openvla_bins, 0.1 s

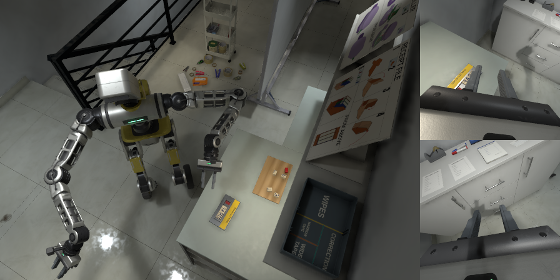R -646 556 1183, -55 80 23, -70 -59 39, 42. L -10 211 1288, -10 99 7, -99 -11 11, 36. Base. Camera 1439, -3 -52 -85

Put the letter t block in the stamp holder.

124 125 136 128 134 139 97 128 128 128 128 128 128 83 128 128 128
